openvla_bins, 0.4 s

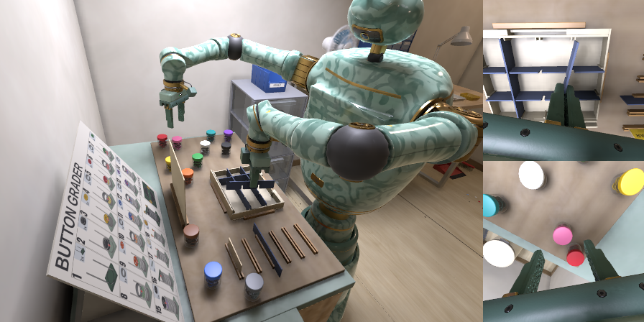R -242 -147 949, -9 83 55, -37 48 -79, 58. L 35 64 768, -9 83 55, 16 55 -82, 2. Base. Camera 552, 9 -83 -55

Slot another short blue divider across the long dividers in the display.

128 128 128 128 128 128 134 119 114 147 132 93 104 9 128 128 128
